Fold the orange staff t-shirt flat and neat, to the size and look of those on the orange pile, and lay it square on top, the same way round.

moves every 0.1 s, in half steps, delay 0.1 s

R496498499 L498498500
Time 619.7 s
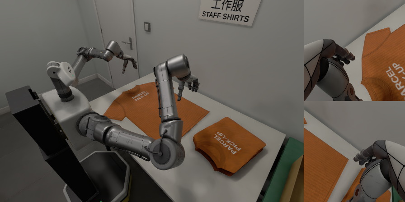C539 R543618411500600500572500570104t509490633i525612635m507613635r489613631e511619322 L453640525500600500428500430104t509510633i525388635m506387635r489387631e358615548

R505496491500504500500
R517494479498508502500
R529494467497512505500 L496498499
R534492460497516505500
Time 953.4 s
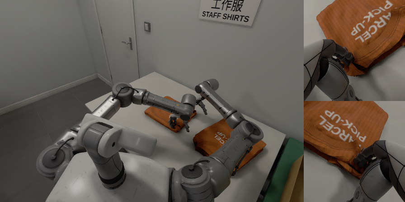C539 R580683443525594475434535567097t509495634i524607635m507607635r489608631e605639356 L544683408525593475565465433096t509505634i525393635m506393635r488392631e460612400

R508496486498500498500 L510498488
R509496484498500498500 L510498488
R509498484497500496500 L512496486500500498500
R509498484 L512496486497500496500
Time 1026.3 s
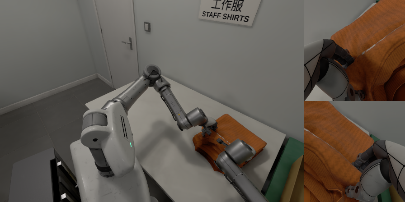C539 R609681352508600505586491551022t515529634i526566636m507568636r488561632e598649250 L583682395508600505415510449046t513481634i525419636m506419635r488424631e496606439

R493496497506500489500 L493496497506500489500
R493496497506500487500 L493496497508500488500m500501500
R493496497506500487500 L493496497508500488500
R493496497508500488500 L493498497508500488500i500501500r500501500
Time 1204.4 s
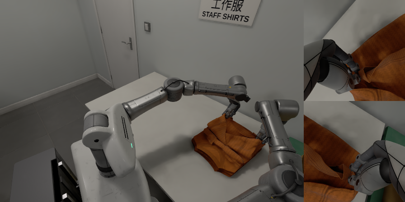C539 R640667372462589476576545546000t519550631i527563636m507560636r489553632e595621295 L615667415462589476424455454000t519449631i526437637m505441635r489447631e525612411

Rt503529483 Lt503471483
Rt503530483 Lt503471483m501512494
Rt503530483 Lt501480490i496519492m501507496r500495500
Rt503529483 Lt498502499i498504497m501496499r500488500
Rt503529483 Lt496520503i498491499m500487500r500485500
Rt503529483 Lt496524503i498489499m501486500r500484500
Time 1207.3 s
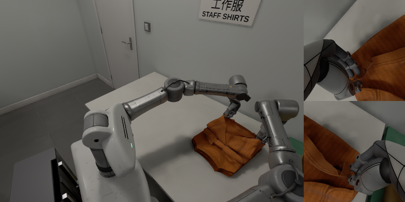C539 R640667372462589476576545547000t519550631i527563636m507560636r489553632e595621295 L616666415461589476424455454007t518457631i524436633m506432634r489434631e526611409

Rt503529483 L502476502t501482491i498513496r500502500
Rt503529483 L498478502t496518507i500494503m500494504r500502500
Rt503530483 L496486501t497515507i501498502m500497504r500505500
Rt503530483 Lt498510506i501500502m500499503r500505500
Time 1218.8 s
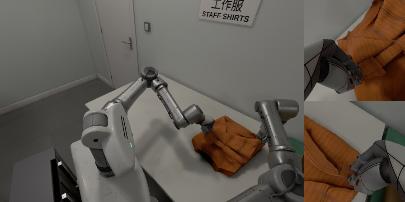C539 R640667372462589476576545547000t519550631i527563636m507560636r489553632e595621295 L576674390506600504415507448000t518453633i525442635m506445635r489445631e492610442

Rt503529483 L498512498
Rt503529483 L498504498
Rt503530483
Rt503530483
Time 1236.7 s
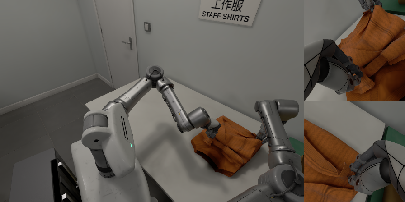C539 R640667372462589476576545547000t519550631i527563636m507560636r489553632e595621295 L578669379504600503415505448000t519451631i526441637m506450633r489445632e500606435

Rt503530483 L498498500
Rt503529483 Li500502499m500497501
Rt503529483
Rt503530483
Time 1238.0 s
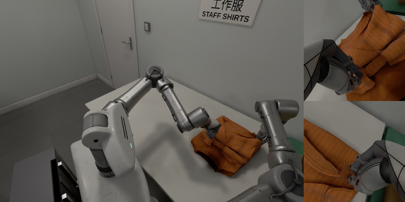C539 R640667372462589476576545546000t519550631i527563636m507560636r489553632e595621295 L578669379504600503415505448000t518453632i526442636m506446635r489445632e500606435

Rt503530483
Rt503530483
Rt503530483
Rt503529483 Li499503499
Rt503529483
Rt503530483
Rt503530483 Lt500499499
Rt503530483
Rt503529483 Lt500499500
Rt503529483
Rt503530483
Rt503530483
Rt503530483
Rt503529483
Rt503529483
Rt503530483
Rt503530483
Rt503530483
Rt503529483
Rt503529483
Rt503530483
Rt503530483
Rt503530483
Rt503529483
Rt503529483
Rt503530483
Rt503530483
Rt503530483
Rt503529483
Rt503529483
Rt503530483
Rt503530483
Rt503530483 L496498501m500499500r500499500
Rt503529483 L495500507t499508501i500495501m501492501r500492501
Rt503529483 L492502514t497520501i502485501m501479502r500481501
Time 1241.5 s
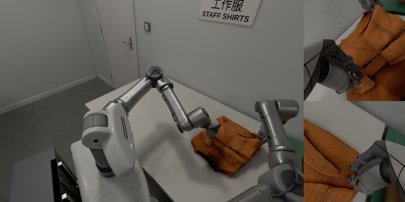C539 R640667372462589476576545547000t519550631i527563636m507560636r489553632e595621295 L578669379504600503415505448000t518452633i526442636m506445635r489444631e500606435

Rt503530483 L489504518502500498500t496525500i500482500m500478500r500477501
Rt503530483 L486506523t497519500i500482500m500484499r500484499
Rt503530483 L486506525i498491499r500492499
Rt503529483 L484506527500500498500t499503501
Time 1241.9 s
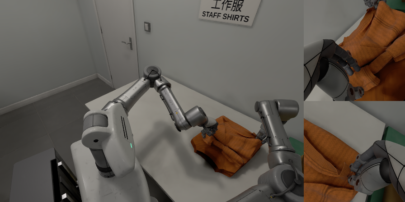C539 R640667372461589476576545547000t519550631i527563636m507560636r489553632e595621295 L576670383505600503415506448037t514476633i526423637m506423635r489422632e497607438

Rt503529483 L484506527i499500499m500499500
Rt503530483 L483508531502500498500e471506519
Rt503530483 L485508531502500498500e472504517
Rt503530483 L485508529502500498500
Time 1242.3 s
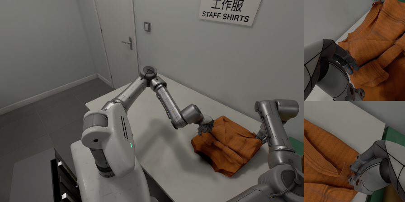C539 R640667372461589476576545546000t519550631i527563636m507560636r489553632e595621295 L573672390507600504415508448040t514478634i525422636m506421635r489421632e491608442

Rt503529483 L484508527502500498500
Rt503529483 L484506527
Rt503530483 L486506525502500498500
Rt503530483 L488504522
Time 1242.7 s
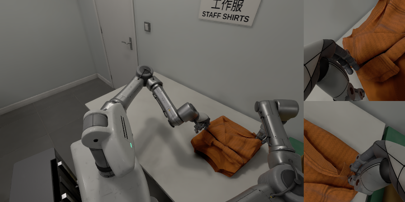C539 R640667372462589476576545546000t519550631i527563636m507560636r489553632e595621295 L570674396508600505415509448040t514478634i525422636m506421635r489421632e485610445

Rt503530483 L489504518
Rt503529483 L492502514
Rt503529483 L495502507
Rt503530483
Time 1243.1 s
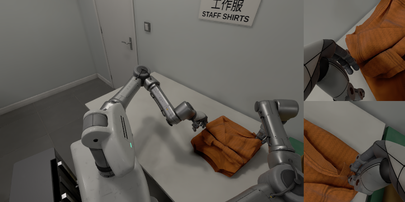C539 R640667372462589476576545546000t519550631i527563636m507560636r489553632e595621295 L569675399509599505415510448040t514478634i525422636m506421635r489421632e481611447

Rt503530483
Rt503530483
Rt503529483
Rt503529483
Rt503530483
Rt503530483
Rt503530483
Rt503529483
Rt503529483
Rt503530483
Rt503530483
Rt503530483
Rt503529483
Rt503529483
Rt503530483
Rt503530483
Rt503530483
Rt503529483
Rt503529483
Rt503530483
Rt503530483
Rt503530483
Rt503529483
Rt503529483
Rt503530483
Rt503530483
Rt503530483
Rt503529483
Rt503529483
Rt503530483
Rt503530483
Rt503530483
Rt503529483
Rt503529483
Rt503530483
Rt503530483
Rt503530483
Rt503529483
Rt503529483
Rt503530483
Rt503530483
Rt503530483
Rt503529483
Rt503529483
Rt503530483
Rt503530483 Li500499500m500499500r500499500
Rt503530483 L496496503500506500500t499504500i500495500m500495500r500495500
Rt503529483 L493494509502512500500t499507500i500492500m500492500r500492500
Rt503529483 L493494515502516498500t498510500i500490500m500490500r500490500
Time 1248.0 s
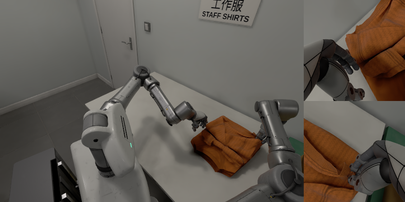C539 R640667372462589476576545546000t519550631i527563636m507560636r489553632e595621295 L568675400509599505414510450042t514478634i525420636m506420635r489419632e480611448

Rt503530483 L491496518500518498500t498511500i500489500m500489500r500489500
Rt503530483 L491496520500520500500t498511500i500489500m500489500r500489500
Rt503530483 L491496520500522500500t498511500i500489500m500489500r500489500e461492511
Rt503529483 L491496520500524500500t499509500i500491500m500491500r500492500
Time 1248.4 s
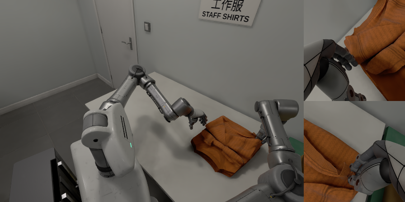C539 R640667372462589476576545546000t519550631i527563636m507560636r489553632e595621295 L567674404510599504409511461068t512491634i525407636m506407635r489406632e472611450

Rt503529483 L490496524500526500500m500495500
Rt503530483 L488496526500528500500
Rt503530483 L488496526500528500500
Rt503530483 L488498526500530500500
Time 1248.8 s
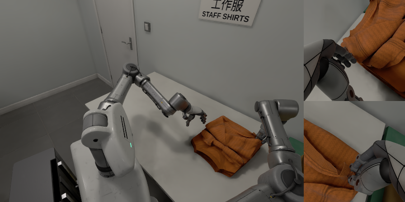C539 R640667372462589476576545546000t519550631i527563636m507560636r489553632e595621295 L565674408510599503403511478085t510500634i525398636m507398635r489398632e463609452

Rt503529483 L488498526498530500500
Rt503529483 L487496529498532500500
Rt503530483 L487496529500532500500
Rt503530483 L487498529500532498500
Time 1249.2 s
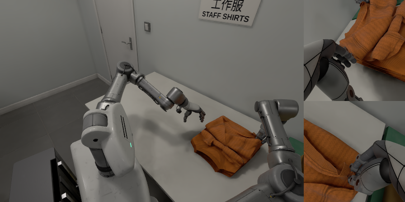C539 R640667372462589476576545546000t519550631i527563636m507560636r489553632e595621295 L563673414510599500401510500085t510500634i525398636m507398635r489398632e454606453

Rt503530483 L489500528500532498500
Rt503529483 L487504529500534498500e492464491
Rt503529483 L487508529500534498500e502462489
Rt503529483 L487512529500534498500
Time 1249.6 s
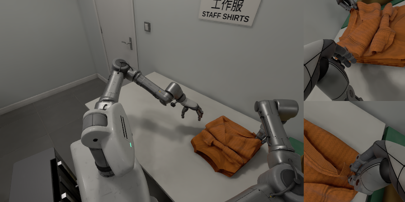C539 R640667372462589476576545546000t519550631i527563636m507560636r489553632e595621295 L560674420511599497404512524085t510500634i525398636m507398635r489398632e449601453

Rt503530483 L488518526500532498500
Rt503530483 L488522524500532498500
Rt503530483 L488526522498532498500
Rt503529483 L487526520498532498500
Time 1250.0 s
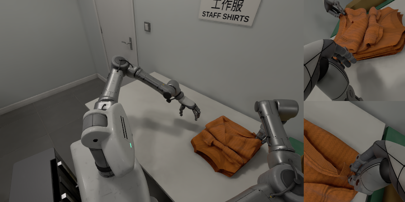C539 R640667372462589476576545546000t519550631i527563636m507560636r489553632e595621295 L558678427512599494412514545085t510500634i525398636m507398635r489398632e449599452

Rt503529483 L489528518498530498500
Rt503530483 L491528518500528498500
Rt503530483 L491526518500526498500
Rt503530483 L491524516500522498500
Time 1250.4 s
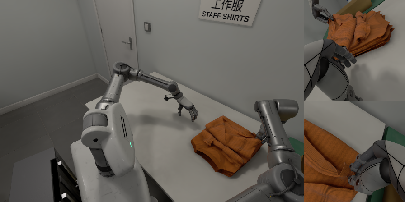C539 R640667372462589476576545546000t519550631i527563636m507560636r489553632e595621295 L556684431512599489423516562085t510500634i525398636m507398635r489398632e450609454

Rt503529483 L492524514500520498500
Rt503529483 L494522511500518500500
Rt503529483 L494518511500516500500e522522500
Rt503530483 L495510507500510500500
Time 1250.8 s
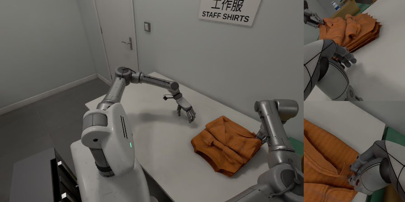C539 R640667372462589476576545546000t519550631i527563636m507560636r489553632e595621295 L555689434512598487434518573085t510500634i525398636m507398635r489398632e452616455

Rt503530483
Rt503530483
Rt503529483 L499498496500500500500
Rt503529483
Rt503530483
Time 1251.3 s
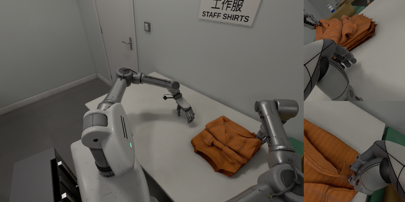C539 R640667372462589476576545546000t519550631i527563636m507560636r489553632e595621295 L554691436511598486437518576085t510500634i525398636m507398635r489398632e453617455

Rt503530483 Lt501492501i500494498m500497500r500499500
Rt503530483 Lt505468503i501478493m500484500r499492499
Rt503529483 Lt511437495i502465485m499464495r497477495
Rt503529483 Lt516415475i503459475m498452485r495465488
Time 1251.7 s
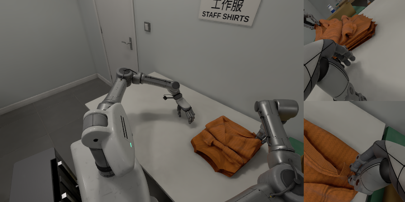C539 R640667372462589476576545546000t519550631i527563636m507560636r489553632e595621295 L554691436511598486437518576080t513483637i526384632m507389636r488393631e453617455

Rt503529483 Lt515425465i502471480m498455476r494457478
Rt503530483 Li501485487m499477485r495474484
Rt503530483 Lt503487489i501492492m500489490
Rt503530483 Lt501498497i501498497m500501501r499495495
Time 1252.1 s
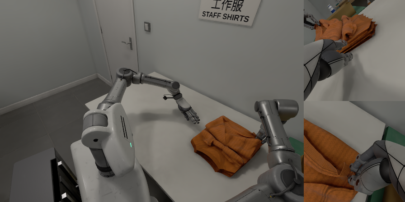C539 R640667372462589476576545546000t519550631i527563636m507560636r489553632e595621295 L554691436511598486437518576039t529400606i528349610m505340615r482350612e453617455

Rt503529483 Lt499504501i502508507m500542521r501515510
Rt503529483 Lt499507499i503517514m500599508r504573517
Rt503529483 Lt498512498i503523517m501611460r507609482
Rt503530483 Li502518511m501574438r507590445
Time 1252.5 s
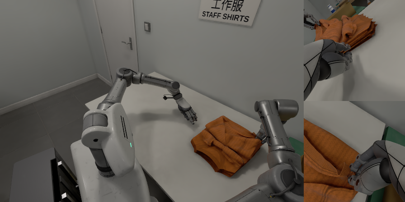C539 R640667372462589476576545546000t519550631i527563636m507560636r489553632e595621295 L554691436511598486437518576001t529404605i531363622m504411634r484394630e453617455

Rt503530483 Lt499508499i501511505r504539437
Rt503530483 Lt499505500i500503501
Rt503529483 Lt500502499i500500499
Rt503529483 Lt500501497i496494497m501499495r500500497
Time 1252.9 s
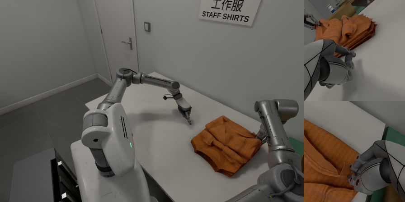C539 R640667372462589476576545546000t519550631i527563636m507560636r489553632e595621295 L554691436511598486437518576000t527413603i531382633m505458575r489459565e453617455

Rt503529483 Li495492497m501499495
Rt503530483
Rt503530483 Lt500500499i498493496
Rt503530483 Li500493496
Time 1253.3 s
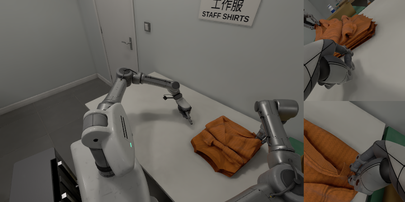C539 R640667372462589476576545546000t519550631i527563636m507560636r489553632e595621295 L554691436511598486437518576000t528414600i526376630m506457572r489459564e453617455

Rt503529483 Li501492495
Rt503529483 Li501490494
Rt503529483 Li501491494
Rt503530483 Li501491493
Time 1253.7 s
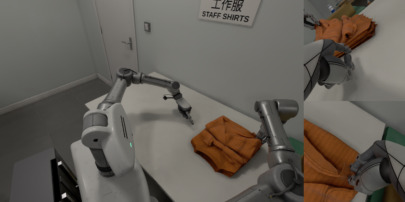C539 R640667372462589476576545546000t519550631i527563636m507560636r489553632e595621295 L554691436511598486437518576000t528414599i527365624m506457572r489459563e453617455

Rt503530483 Li501493494
Rt503530483 Li501492493
Rt503529483 Li501490491
Rt503529483 Li501490490
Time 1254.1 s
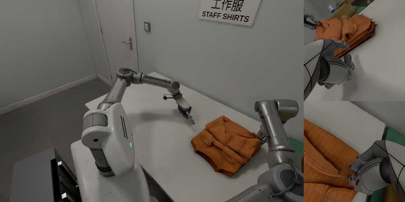C539 R640667372462589476576545546000t519550631i527563636m507560636r489553632e595621295 L554691436511598486437518576000t528414599i528356615m506457572r489459563e453617455

Rt503529483 Li501492491
Rt503530483 Li500495494
Rt503530483
Rt503530483 L501496496
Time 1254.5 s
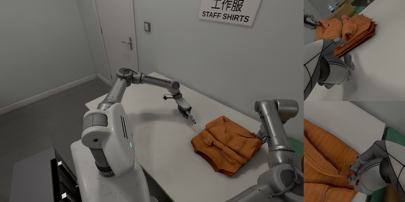C539 R640667372462589476576545546000t519550631i527563636m507560636r489553632e595621295 L554691436511598486437518576000t528414599i529346605m506457572r489459563e453617455

Rt503529483
Rt503529483
Rt503529483
Rt503530483 L498498498
Rt503530483
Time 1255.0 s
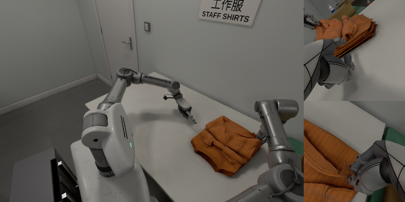C539 R640667372462589476576545546000t519550631i527563636m507560636r489553632e595621295 L554691435511598486437518576000t528414599i529345605m506457572r489459563e453617455

Rt503530483 L500500498
Rt503529483 L499502496500500498500
Rt503529483 L499504496498500498500
Rt503529483 L499504496498500498500
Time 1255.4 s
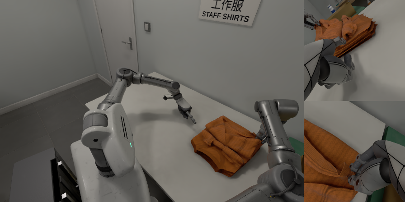C539 R640667372462589476576545546000t519550631i527563636m507560636r489553632e595621295 L554691435512598486438519576000t528414599i529345605m506457572r489459563e453618455

Rt503530483 L501504496498500498500
Rt503530483 L501504496497500496500
Rt503530483 L501504496
Rt503529483 L499506496498500498500
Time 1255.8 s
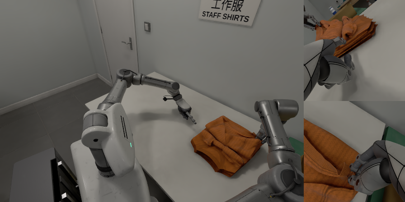C539 R640667372462589476576545546000t519550631i527563636m507560636r489553632e595621295 L555692435514598484438521575000t528414599i529345605m506457572r489459563e453619455

Rt503529483 L499506496498500498500
Rt503529483 L499506496497500496500
Rt503530483 L501506496497500496500
Rt503530483 L501506494
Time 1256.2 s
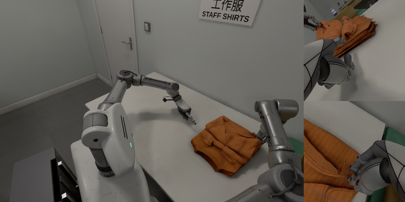C539 R640667372462589476576545546000t519550631i527563636m507560636r489553632e595621295 L555694435515597482438524575000t528414599i529345605m506457572r489459563e453621455

Rt503530483 L501506494498500498500
Rt503529483 L499504496498500498500
Rt503529483 L499504496498500498500
Rt503529483 L501504496498500498500
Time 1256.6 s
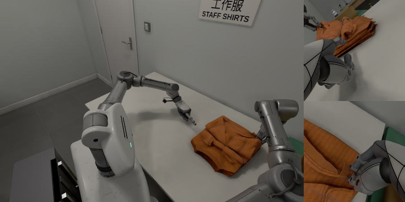C539 R640667372462589476576545546000t519550631i527563636m507560636r489553632e595621295 L555696434516597480439526575000t528414599i529345605m506457572r489459563e453623455

Rt503530483 L501504496498500498500
Rt503530483
Rt503530483 L497500496500500498500
Rt503529483
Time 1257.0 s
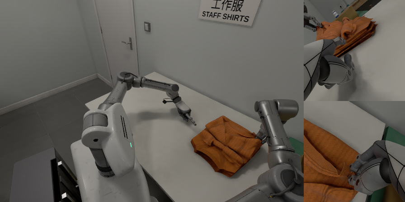C539 R640667372462589476576545546000t519550631i527563636m507560636r489553632e595621295 L555697434517596479439527574000t528414599i529345605m506457572r489459563e453624455

Rt503529483 L500498498
Rt503529483
Rt503530483
Rt503530483 L501494492
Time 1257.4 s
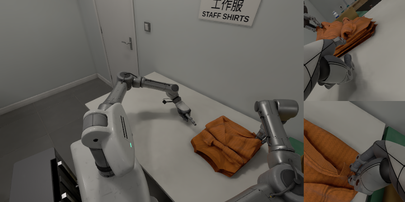C539 R640667372462589476576545546000t519550631i527563636m507560636r489553632e595621295 L555697434518596479439528574000t528414599i529345605m506457572r489459563e453625455

Rt503530483 L504494485502500502500
Rt503529483 L507492481505500503500
Rt503529483 L508494476505500503500e518488497
Rt503529483 L508492474505500503500e524486498
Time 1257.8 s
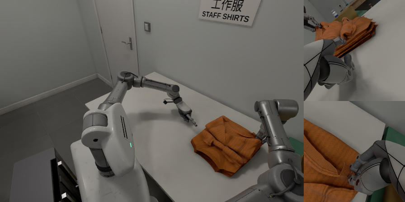C539 R640667372462589476576545546000t519550631i527563636m507560636r489553632e595621295 L556696431516597480439526575000t528414599i529345605m506457572r489459563e454624455

Rt503530483 L510492474505500503500
Rt503530483 L510494474505500503500
Rt503530483 L512494476505500503500
Rt503529483 L512494476
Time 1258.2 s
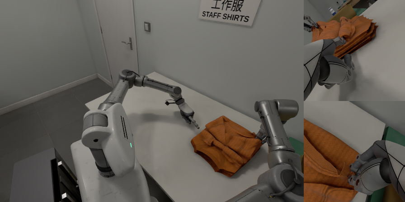C539 R640667372462589476576545546000t519550631i527563636m507560636r489553632e595621295 L559695427514598483438522575000t528414599i529345605m506457572r489459563e457620455

Rt503529483 L512496476
Rt503529483 L512498478
Rt503530483 L511498480
Rt503530483 L509498484
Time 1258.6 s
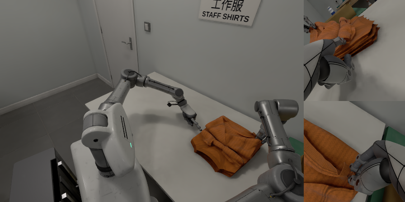C539 R640667372462589476576545546000t519550631i527563636m507560636r489553632e595621295 L561695422513598484438521576000t528414599i529345605m506457572r489459563e460620454

Rt503530483 L507496485
Rt503529483 L508498486
Rt503529483 L506498489
Rt503529483 L503498493
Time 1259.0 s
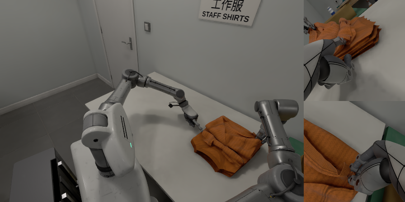C539 R640667372462589476576545546000t519550631i527563636m507560636r489553632e595621295 L563695420513598484438521576000t528414599i529345605m506457572r489459563e462620454

Rt503530483
Rt503530483
Rt503530483
Rt503529483
Rt503529483 L501498496
Rt503529483 L503498493
Rt503530483 L503496491498500498500
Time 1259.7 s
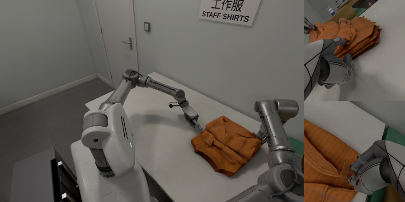C539 R640667372462589476576545546000t519550631i527563636m507560636r489553632e595621295 L564695420513598484438521576000t528414599i529345605m506457572r489459563e462620454

Rt503530483 L502496489e510504498
Rt503530483 L502494489498500498500e512500498
Rt503529483 L502494489498500498500
Rt503529483 L502492489
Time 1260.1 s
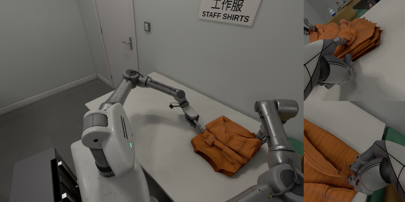C539 R640667372462589476576545546000t519550631i527563636m507560636r489553632e595621295 L564695418514597482438523575000t528414599i529345605m506457572r489459563e463619454

Rt503529483 L502490489
Rt503530483 L502486489
Rt503530483 L500484490
Rt503530483 L498486490
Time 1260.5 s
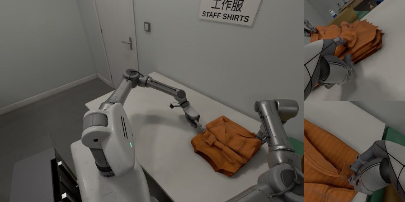C539 R640667372462589476576545546000t519550631i527563636m507560636r489553632e595621295 L565693416515597482438523575000t528414599i529345605m506457572r489459563e463619454

Rt503529483 L499488492
Rt503529483 L499492494
Rt503529483
Rt503530483
